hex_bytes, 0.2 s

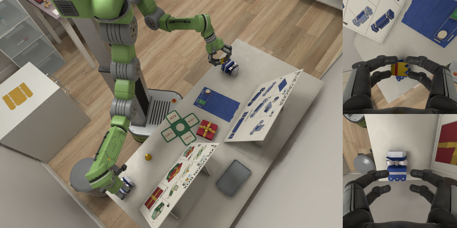R -340 1077 164, 0 100 0, 76 0 -65, 40, tips 18 -28 130, 18 28 130, -18 28 130, -18 -28 130. L 194 1024 807, 47 83 -31, -88 48 -6, 14, tips 18 19 129, 18 -11 127, -18 -26 130, -18 25 130. Base. Camera 1183, -8 90 44, 100 9 0

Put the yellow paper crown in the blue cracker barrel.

800800800800800800AE2800800800800800800800800800800800800800800800800800800E488008008008008008008008008008008008007D67EA82F
